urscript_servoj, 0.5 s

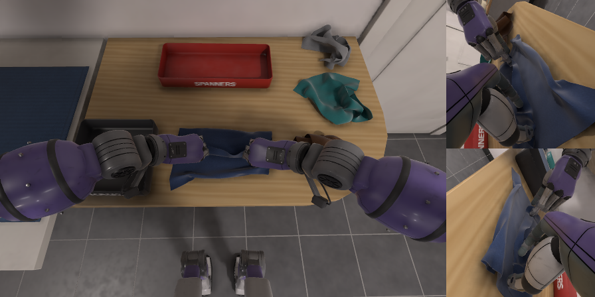R joints 30 53 -52 123 32 -32 -36, 361 -94 24, 50 2 -87, 8 99 7, 20, tips 15 22 124, 15 71 125, 7 44 73, -10 40 66. L joints 44 54 -65 121 31 -33 -31, 373 81 25, 50 -2 -87, -1 100 -3, 20, tips 15 -22 124, 15 -72 126, 7 -43 73, -10 -40 66. Torso joints 447. Base. Head 0 66. Camera 139 0 557, 41 0 -91, 0 -100 0
servoj([0.5314, 0.9271, -0.8998, 2.1393, 0.5595, -0.5654, -0.6220]) # right
rq_move(202) # right
set_thumb([0.015, 0.022, 0.124]) # right
set_index([0.015, 0.071, 0.125]) # right
set_middle([0.007, 0.044, 0.073]) # right
set_ring([-0.010, 0.040, 0.066]) # right
servoj([0.7707, 0.9360, -1.1327, 2.1101, 0.5464, -0.5721, -0.5472]) # left
rq_move(201) # left
set_thumb([0.015, -0.022, 0.124]) # left
set_index([0.015, -0.072, 0.126]) # left
set_middle([0.007, -0.043, 0.073]) # left
set_ring([-0.010, -0.040, 0.066]) # left
set_torso([0.447])
set_base([0.000, 0.000, 0.0000])
set_head([-0.0007, 1.1526])

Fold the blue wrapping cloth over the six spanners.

servoj([0.5294, 0.9416, -0.8984, 2.1437, 0.5669, -0.5564, -0.6229]) # right
rq_move(201) # right
set_index([0.015, 0.072, 0.125]) # right
set_middle([0.006, 0.044, 0.074]) # right
servoj([0.7693, 0.9504, -1.1332, 2.1134, 0.5527, -0.5608, -0.5506]) # left
rq_move(202) # left
set_index([0.015, -0.072, 0.125]) # left
set_middle([0.007, -0.043, 0.075]) # left
set_base([0.000, 0.000, -0.0001])
set_head([-0.0008, 1.1504])
